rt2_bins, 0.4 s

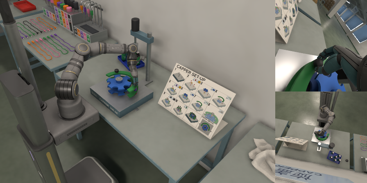R 501 -48 151, 0 -1 -100, -61 -79 0, 22, tips 9 23 104, 21 56 105, 6 57 105. Base. Camera -339 -947 1082, 54 56 -63, 73 -69 1

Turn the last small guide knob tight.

0 128 128 128 128 128 128 159 122 111 132 130 138 130 129 138 130 128 128 128
